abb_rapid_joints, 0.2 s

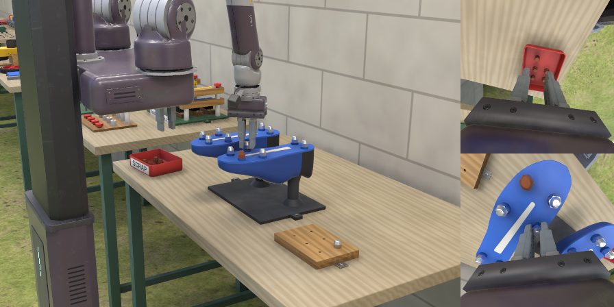R joints -27 19 66 81 1 14 -23, 342 -45 193, 0 0 -100, -75 66 0, 16. L joints 39 33 55 90 -4 2 63, 291 373 151, 1 1 -100, -99 -13 -1, 30. Torso joints 915. Base. Camera -439 -1363 641, 46 84 -30, 87 -49 -1
T_ROB_R: MoveAbsJ [-26.8,18.8,65.5,81.1,0.7,14.4,-22.6], vmax, fine, tool0;
T_ROB_R: g_MoveTo 16.1;
T_ROB_L: MoveAbsJ [38.5,32.8,54.7,90.3,-3.8,1.5,62.8], vmax, fine, tool0;
T_ROB_L: g_MoveTo 29.7;
Set_torso [914.8];
Set_base [0.0,0.0,0.0];

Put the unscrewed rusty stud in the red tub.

T_ROB_R: MoveAbsJ [-27.0,19.1,66.1,80.4,0.2,14.2,9.5], vmax, fine, tool0;
T_ROB_R: g_MoveTo 11.9;
T_ROB_L: MoveAbsJ [37.0,25.7,54.7,95.1,0.3,4.1,60.2], vmax, fine, tool0;
Set_base [0.0,0.1,0.0];
